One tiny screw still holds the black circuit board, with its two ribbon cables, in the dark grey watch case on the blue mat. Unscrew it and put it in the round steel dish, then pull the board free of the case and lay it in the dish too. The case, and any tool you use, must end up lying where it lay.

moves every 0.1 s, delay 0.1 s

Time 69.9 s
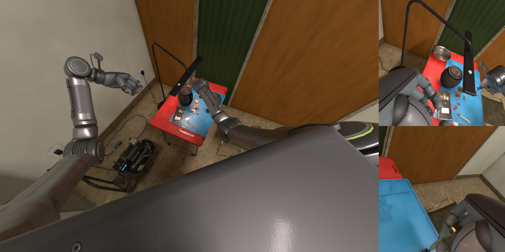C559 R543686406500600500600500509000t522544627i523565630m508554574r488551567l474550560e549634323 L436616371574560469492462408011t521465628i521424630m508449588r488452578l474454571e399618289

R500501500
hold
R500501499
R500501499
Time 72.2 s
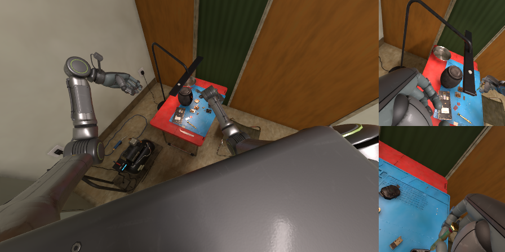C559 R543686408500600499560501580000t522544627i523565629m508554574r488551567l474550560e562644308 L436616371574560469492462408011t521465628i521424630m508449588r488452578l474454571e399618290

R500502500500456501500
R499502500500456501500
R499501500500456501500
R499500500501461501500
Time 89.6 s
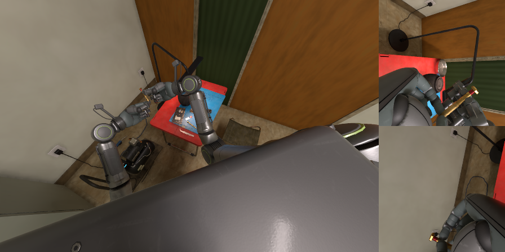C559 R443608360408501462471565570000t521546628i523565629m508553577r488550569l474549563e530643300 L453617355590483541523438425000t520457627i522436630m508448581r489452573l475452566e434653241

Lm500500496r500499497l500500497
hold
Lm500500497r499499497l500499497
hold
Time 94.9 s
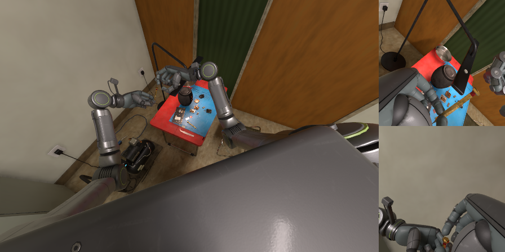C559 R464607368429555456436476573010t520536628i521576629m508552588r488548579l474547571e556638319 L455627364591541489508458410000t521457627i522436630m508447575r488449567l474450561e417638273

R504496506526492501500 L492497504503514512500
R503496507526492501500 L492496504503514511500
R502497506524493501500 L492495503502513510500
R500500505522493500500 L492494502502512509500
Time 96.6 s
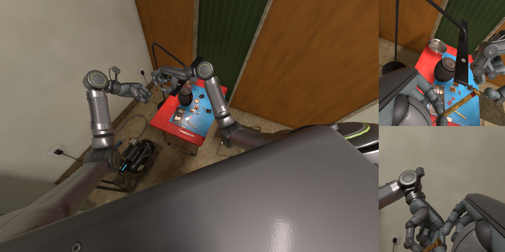C559 R459612371436572475426450544010t520536628i521576629m508552588r488548579l474547571e549637318 L449627365574559469492462408000t521457627i522436630m508447575r488449567l474450561e412628284

R479521491
R481521491500500499500
R484518492
R487513493
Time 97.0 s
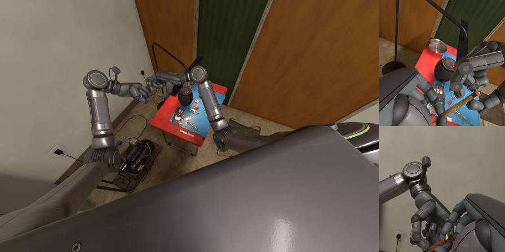C559 R453618368437573474425451544010t520536628i521576629m508552588r488548579l474547571e544639315 L449627365574559469492462408000t520457627i522436630m508447575r488449567l474450561e412628284

R492508496
hold
hold
R500500499
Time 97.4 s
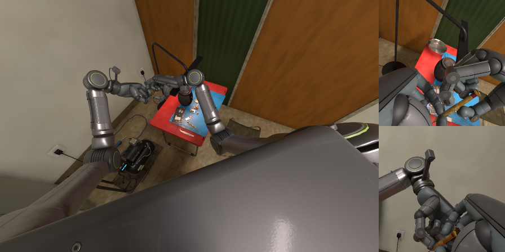C559 R451621367437573474425451544010t520536628i521576629m508552588r488548579l474547571e541640312 L449627365574559469492462408000t520457627i522436630m508447575r488449567l474450561e413628284

hold
hold
hold
hold
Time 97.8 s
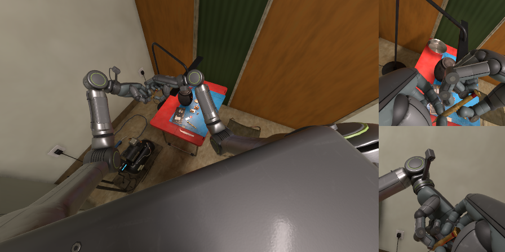C559 R451621367437573474425451544010t520536628i521576629m508552588r488548579l474547571e540640311 L449627365574559469492462408000t520457627i522436630m508447575r488449567l474450561e412628284

Rt500504500i500496500
Rt500505500
Ri500495500
Ri500495500
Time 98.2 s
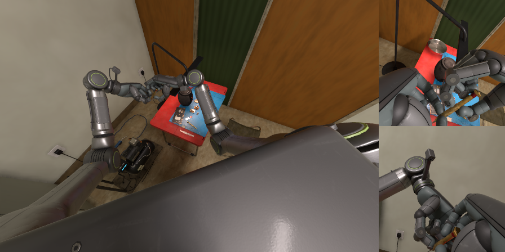C559 R451621367437573474425451544005t520539628i521573629m508552588r488548579l474547571e540640311 L449627365574559469492462408000t520457627i522436630m508447575r488449567l474450561e412628284

hold
Rt500501500i500495500
Rt500502500i501495500
Rt500503500i501495500
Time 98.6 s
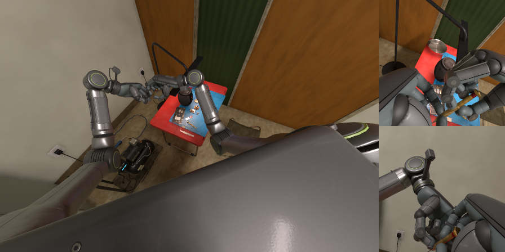C559 R451621367437573474425451544001t521541628i522568630m508552588r488548579l474547571e540640311 L449627365574559469492462408000t520457627i522436630m508447575r488449567l474450561e412628284

Rt500504500i501495500
Rt500502499i500498499
Rt501505497i501495496m500500497r500500497l501500498
Rt501508495i501492494m500500496r500500496l501501497
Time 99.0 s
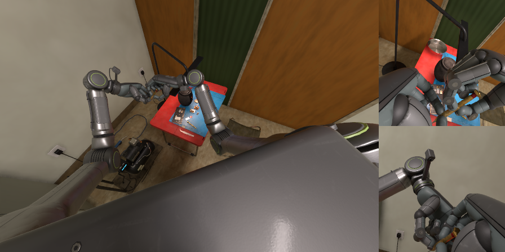C559 R451621367437573474425451544000t520542628i522566630m508552588r488548578l474547571e540640311 L449627365574559469492462408000t520457627i522436630m508447575r488449567l474450561e412628284

hold
Rt501509496i502491495m500500496r500500496l501501497
Rm500500496l501501497
Rm500500496r500500497
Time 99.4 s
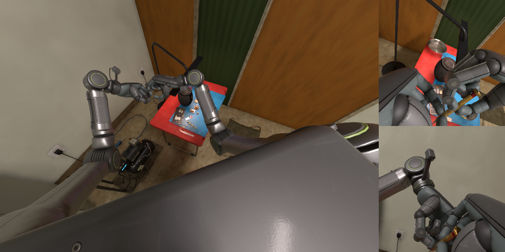C559 R451621367437573474425451544000t521543627i522565629m508552583r488548574l475548567e540640311 L449627365574559469492462408000t520457627i522436630m508447575r488449567l474450561e413628284

Rm500500496r500501497l500500497 Lt502492497i501507496
hold
Rm500500496r500501497l500500497
hold
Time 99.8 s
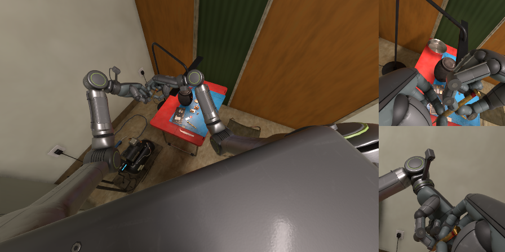C559 R451621367437573474425451544000t521544627i523565630m508552579r489548570l475548563e540640311 L449627365574559469492462408000t521457628i522436630m508447575r488449567l474450561e413628284

Rm500501497r499501497l500501498
hold
hold
Rm500501499r500502499l500501499 Lt501495498i501505498
Lt500499499i500501499
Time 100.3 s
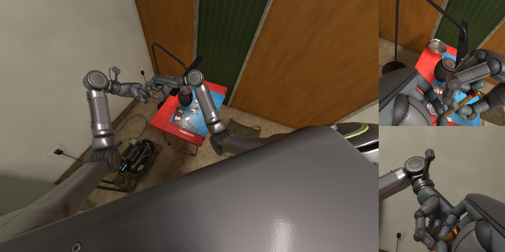C559 R451621367437573474425451544000t521544627i523565630m508553575r488550567l474549561e540640311 L449627365574559469492462408000t521457628i522436630m508447575r488449567l474450561e413628284

Lt500501500i500499500
hold
Lt500501500i500499500
Li500499500
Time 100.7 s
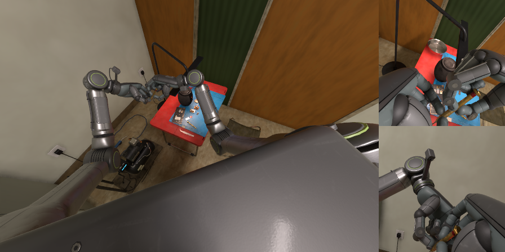C559 R451621367437573474425451544000t521544627i523565630m508554574r488551567l474550560e540640311 L449627365574559469492462408000t521458628i522435630m508447575r488449567l474450561e412628284

Lt500504499i499496499
Lt501508499i499491499m500501505r500502503l500502504
Lt500509500i499490499m500501507r500503504
Lt500504501i499493500m499500507r500502507l501502507
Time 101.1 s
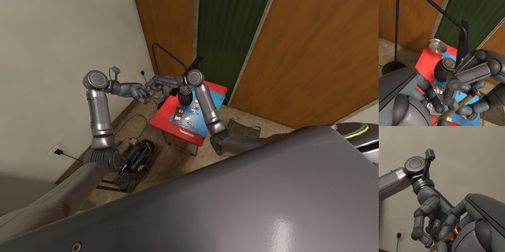C559 R451621367437573474425451544000t521544627i523565630m508554574r488551567l474550560e540640311 L449627365574559469492462408008t521464627i521429629m508447577r488450568l474452562e412628284

Lt500500501m499500507l501501505
Lt500497500m499501506r500500503l501500504
Lm500500503r500500502l500500502
Lm500500503r500500502l500500502
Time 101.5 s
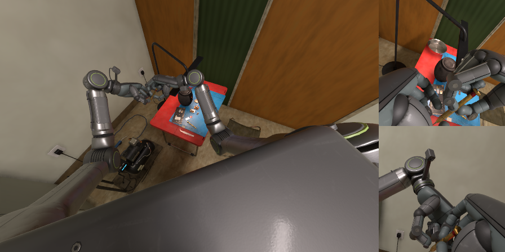C559 R451621367437573474425451544000t521544627i523565630m508554574r488551567l474550560e540640311 L449627365574559469492462408011t521464628i521424630m507448586r488452575l474453569e412628284

Lr500500502
Lr500500502l501500502
Lm500500501r500500502
hold
Rt503508496 Lr500501501
Lr500501501
hold
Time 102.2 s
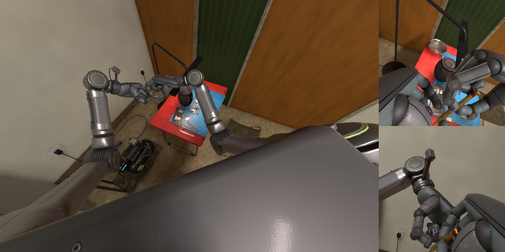C559 R451621367437573474425451544000t521543627i523565630m508554574r488551567l474550560e540640311 L449627365574559469492462408010t521464628i521424630m507448588r488452578l475453571e412628284

hold
L491491503
L481484507
L472476511
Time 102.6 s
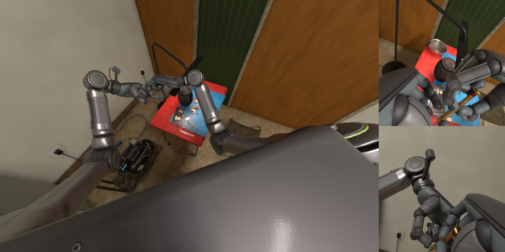C559 R451621367437573474425451544000t522543627i523565630m508554574r488551567l474550560e540640311 L448626366574559469492462408010t521464628i521424630m507448588r488452579l475453571e410627285

R502499499 L469474512
R511499501498503495500 L471476511
R522499503496506490500 L476479509
R534499505493509485500 L485486505
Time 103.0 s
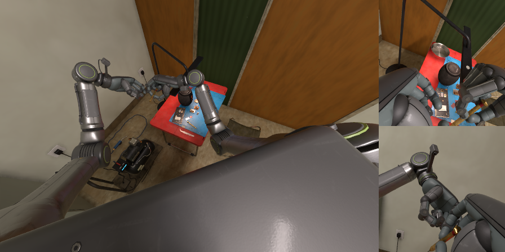C559 R451621367438574474424452544000t522543627i523565630m508554574r488551567l474550560e541640311 L440620369574559469492462408010t521464628i521424630m507448588r488452579l475453571e403621288

R542498506491511482500
R546498507490513481500 L498496500
R547497508490515481500
R547496509491517481500
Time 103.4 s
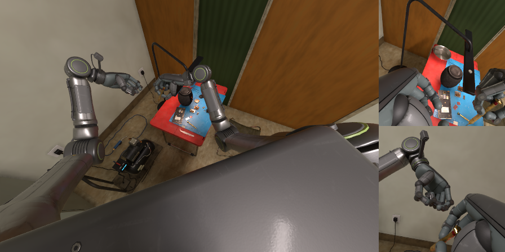C559 R465622369450582473423472558000t522543627i523565630m508554574r488551567l474550560e550639317 L436616370574559469492462408010t521464628i521424630m507448588r488452579l475453571e399618290

R546494509492518482500
R546493509492520483500
R546492509493521485500
R545491508493522486500
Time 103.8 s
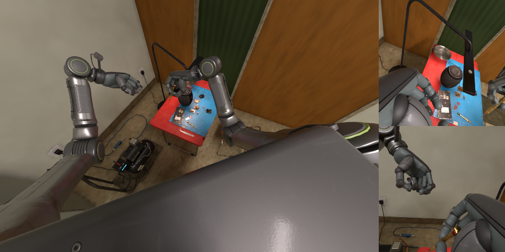C559 R480620372460588474433491574000t522543627i523565630m508554574r488551567l474550560e557636322 L436616371574559469492462408010t521464628i521424630m507448588r488452579l475453571e399618290

R544490508494523487500
R543491510495524488500
R541495513496524489500
R538503517496525490500
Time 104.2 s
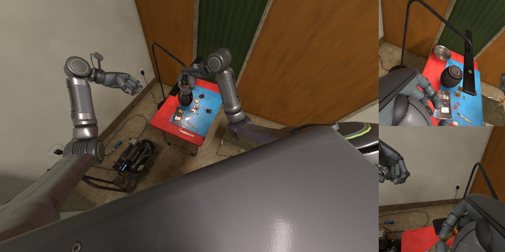C559 R493618376466591478453504588000t522543627i523565630m508554574r488551567l474550560e564632326 L436616371574559469492462408010t521464628i521424630m507448588r488452579l475453571e399618290

R535512522496525491500t500508497
R531523528496526493500
R528531533497526493500
R528538536498526493500
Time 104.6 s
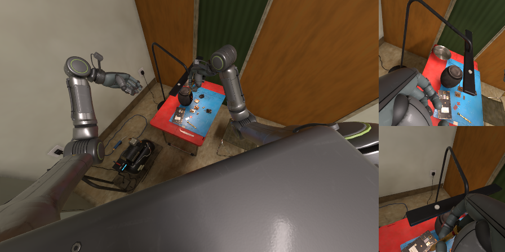C559 R504622383468593482479511597000t522543627i523565630m508554574r488551567l474550560e567632326 L436616371574559469492462408010t521464628i521424630m507448588r488452579l475453571e399618290

R529542536498526493500
R532546534499526492500
R535547531500525491500
R538549528501525489500
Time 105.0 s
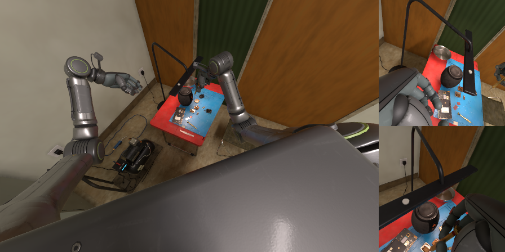C559 R513635394471595488507515599000t522544627i523565630m508554574r488551567l474550560e567635322 L436616371574559469492462408010t521464628i521424630m507448588r488452579l475453571e399618290

R541550525501524488500
R543550521502524486500
R546550518502523485500
R546549514502523484500
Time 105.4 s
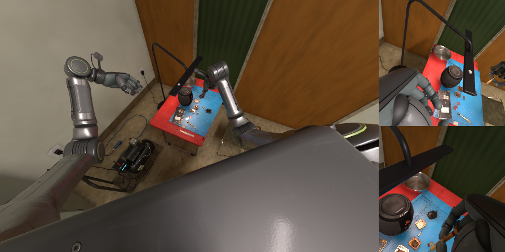C559 R526650403480598494533512594000t522544627i523565630m508554574r488551567l474550560e567639317 L436616371574559469492462408010t521464628i521424630m507448588r488452579l475453571e399618290

R545547511502523485500
R538542507501524486500
R530536504501524489500
R521529501501525492500
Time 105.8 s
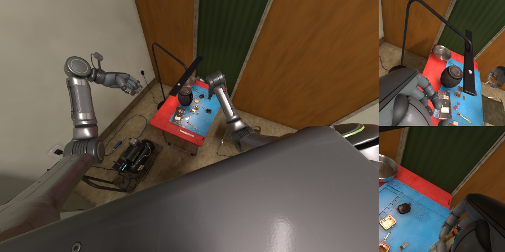C559 R540664406494600498557505582000t522544627i523565630m508554574r488551567l474550560e565641313 L436616371574559469492462408010t521464628i521424630m507448588r488452579l475453571e399618290

R513523500501526494500
R506519498500527496500
R502516498500527498500
R500514497500527499500
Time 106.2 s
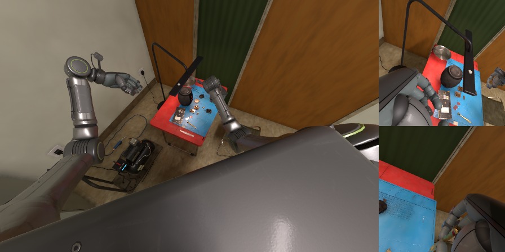C559 R545672407500600500577501564000t522544627i523565630m508554574r488551567l474550560e559641314 L436616371574559469492462408010t521464628i521424630m507448588r488452579l475453571e399618290

R500513498500527499500
R500512497500527499500
R500512497500526499500
R500511497500525499500
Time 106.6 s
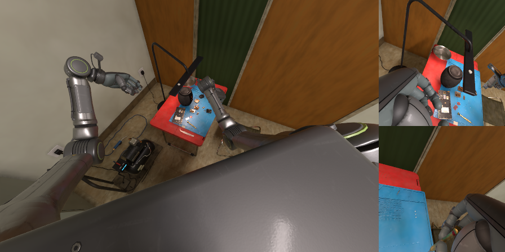C559 R545676406500600500591500542000t522544627i523565630m508554574r488551567l474550560e555639317 L436616371574559469492462408010t521464628i521424630m507448588r488452579l475453571e399618290

R500511497500524500500
R500509498500521500500
R500507498500517500500
hold
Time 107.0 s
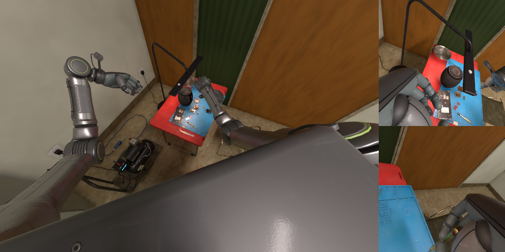C559 R545680406500600500599500515000t522544627i523565630m508554574r488551567l474550560e551635323 L436616370574559469492462408010t521464628i521424630m507448588r488452579l475453571e399618290

hold
hold
hold
hold
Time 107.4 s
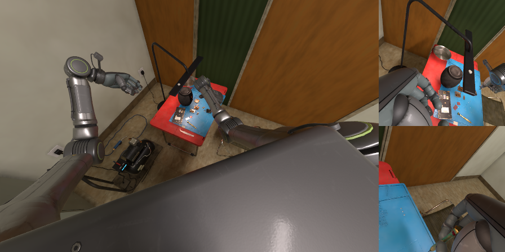C559 R545681405500600500600500508000t522544627i523565630m508554574r488551567l474550560e551634324 L436616370574559469492462408010t521464628i521424630m507448588r488452579l475453571e399618289

hold
hold
R499499500
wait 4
R499499499
R498501500
R497503500
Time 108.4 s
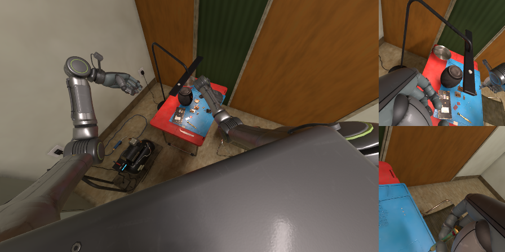C559 R545681406500600500600500508000t522544627i523565630m508554574r488551567l474550560e550634324 L436616370574559469492462408010t521464628i521424630m507448588r488452579l475453571e399618290

R496505501
R497506500
R498506500
R499505499
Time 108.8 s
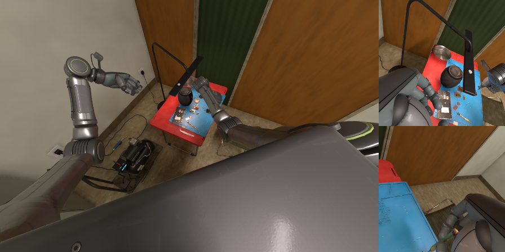C559 R544683406500600500600500508000t522544627i523565630m508554574r488551567l474550560e549633324 L436616370574559469492462408010t521464628i521424630m507448588r488452579l475453571e399618290

R500504499
R500503499
hold
R500501499
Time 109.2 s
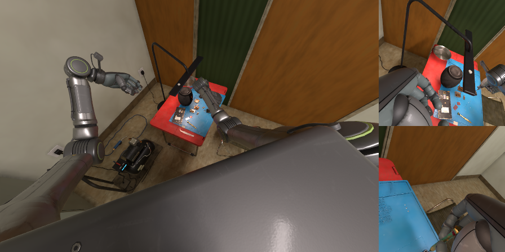C559 R544685406500600500600500508000t522544627i523565630m508554574r488551567l474550560e549634324 L436616370574559469492462408010t521464628i521424630m507448588r488452579l475453571e399618290

hold
R500501499
hold
R500501500
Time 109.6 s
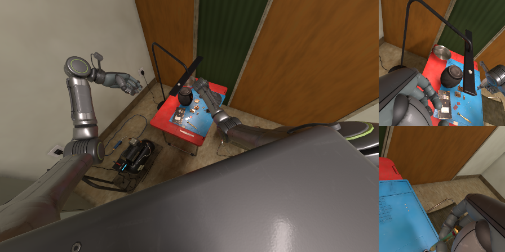C559 R544685406500600500600500508000t522544627i523565630m508554574r488551567l474550560e549634324 L436616370574559469492462408010t521464628i521424630m507448588r488452579l475453571e399618290

R500501500
hold
R500501499
R500499499
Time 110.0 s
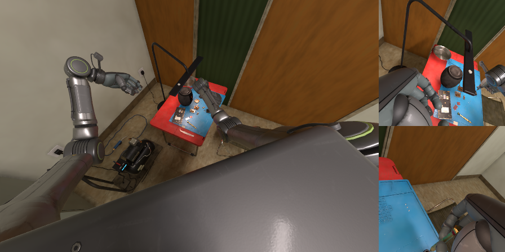C559 R544686406500600500600500508000t522544627i523565630m508554574r488551567l474550560e549634324 L436616371574559469492462408010t521464628i521424630m507448588r488452579l475453571e399618290

hold
hold
hold
hold
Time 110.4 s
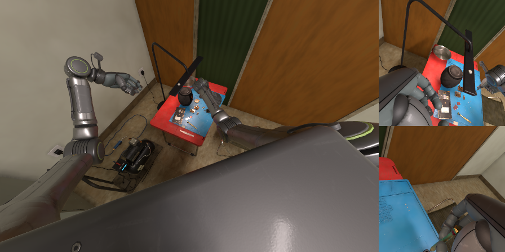C559 R544685406500600500600500508000t521544627i523565630m508554574r488551567l474550560e549634324 L436616370574559469492462408010t521464628i521424630m507448588r488452579l475453571e399618290

hold
hold
hold
hold
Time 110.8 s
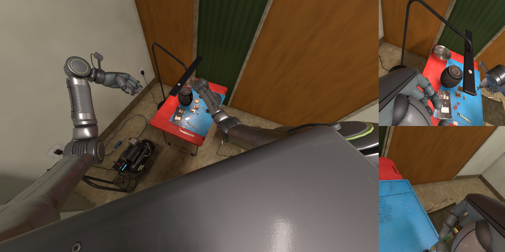C559 R544685406500600500600500508000t521544627i523565630m508554574r488551567l474550560e549634324 L436616370574559469492462408010t521464628i521424630m507448588r488452579l475453571e399618290

hold
R500499499500496500500
R500500500500484500500
R500501500500472500500
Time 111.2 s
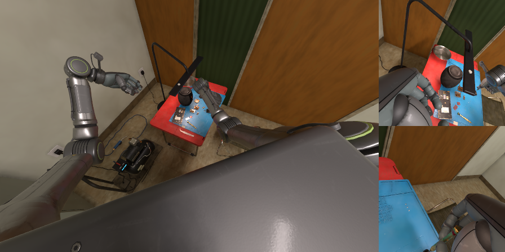C559 R544685406500600500599500512000t521544627i523565630m508554574r488551567l474550560e549634323 L436616371574559469492462408010t521464628i521424630m507448588r488452579l475453571e399618290

R500501501500464500500
R500501501500460500500
R500501501501458500500
R500501501501458500500
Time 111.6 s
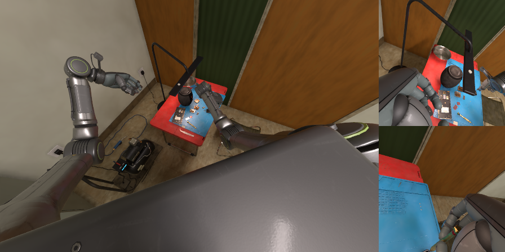C559 R544686407500600499589500545000t521544627i523565630m508554574r488551567l474550560e553639317 L436616371574559469492462408010t521464628i521424630m507448588r488452579l475453571e399618290

R499501500501457500500
R499501500501464500500
R500501500501476500500
R500501499
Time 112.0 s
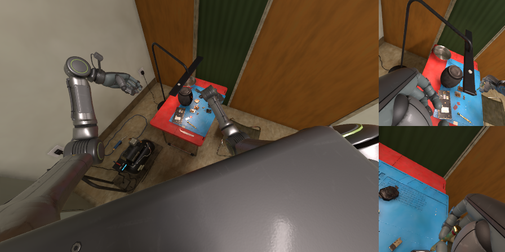C559 R543686408501600500561500579000t521543627i523565629m508554574r488551567l474550560e561644308 L436616371574559469492462408010t521464628i521424630m507448588r488452579l475453571e399618290

hold
hold
hold
Rt502508497
